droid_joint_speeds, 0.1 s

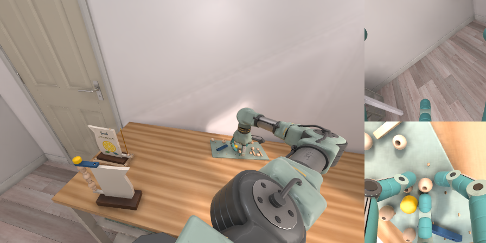R joints 107 118 -114 88 105 -99 -55, 118 -730 804, -7 -10 -99, 52 85 -12, 27, tips 0 -22 147, 19 11 147, -19 11 146. L joints 4 71 62 133 -138 106 -95, 379 486 1234, 97 4 -25, 6 -100 4, 142, tips 0 82 147, 71 -41 147, -71 -41 147. Torso joints 316. Base. Head -56 33. Camera 71 -75 1372, 47 -70 -54, -83 -56 0

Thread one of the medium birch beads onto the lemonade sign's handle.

[0.00, 0.00, 0.00, 0.00, 0.00, 0.00, 0.00, 0.82, 0.000, 0.033, 0.000, -0.022, -0.019, -0.003, 0.016, -0.010, -0.002, 0.00, 0.00, 0.00, 0.00, 0.00, 0.00, 0.00, 0.00, 0.000, 0.000, 0.000, 0.000, 0.000, 0.000, 0.000, 0.000, 0.000, 0.000, 0.000, 0.000, 0.00, 0.00, 0.00]
